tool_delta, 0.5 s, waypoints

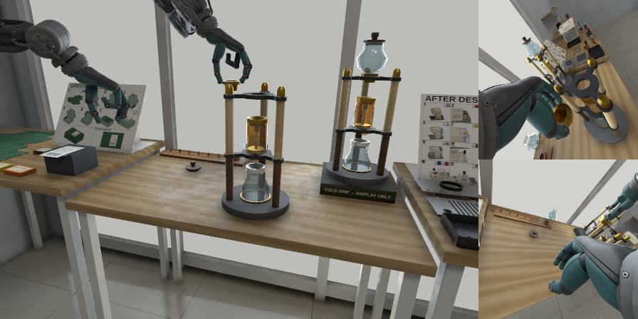R -356 149 803, 0 100 0, 85 0 53, 33, tips 15 23 124, 23 71 126, 6 71 126, -10 40 66. L -21 48 871, 3 100 0, -99 3 -12, 47, tips 15 -15 124, 24 -76 125, 6 -76 125, -10 -43 56. Base. Camera 1146, 0 32 95, 100 -1 0

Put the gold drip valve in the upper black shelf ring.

R500500500t500500500i500500500m500500500r500500499 L579441489500500519485t501478496i499511498m500511497r500501501 B500500500
